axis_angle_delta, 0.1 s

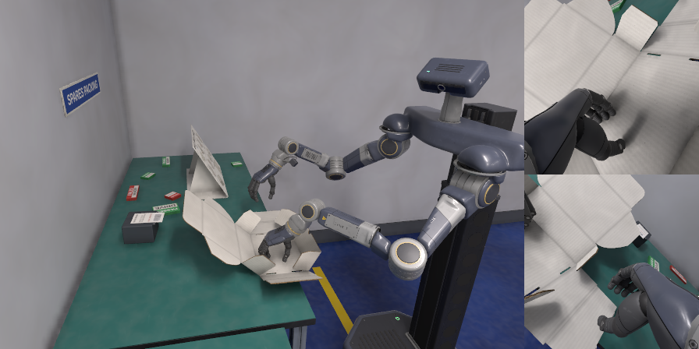R 590 -288 925, 2 3 -100, 98 21 3, 48, tips 15 15 124, 21 78 125, 4 78 125, -12 79 122, -27 81 109. L 604 4 838, 0 0 -100, -89 45 0, 43, tips 15 -18 125, 21 -76 125, 4 -76 125, -13 -77 121, -28 -79 109. Base. Camera 863 977 1552, -19 -91 -38, -98 20 1

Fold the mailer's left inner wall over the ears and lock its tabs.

right position: 1.0 1.7 0.7; rotation: -0.17 -0.17 0.97 14.4; gripper: 4.8; thumb: 0.0 0.0 0.0; index: -0.1 0.0 0.0; middle: 0.0 0.0 0.0; ring: 0.0 0.0 0.0; little: 0.0 0.1 0.0
left position: 0.0 0.1 -1.2; rotation: 0.64 -0.69 0.33 0.2; gripper: 4.1; thumb: 0.0 -0.3 0.0; index: 0.0 -0.1 0.0; middle: 0.0 0.0 0.0; ring: 0.0 0.0 0.0; little: 0.0 -0.1 0.0
base: 0.0 0.0 0.0
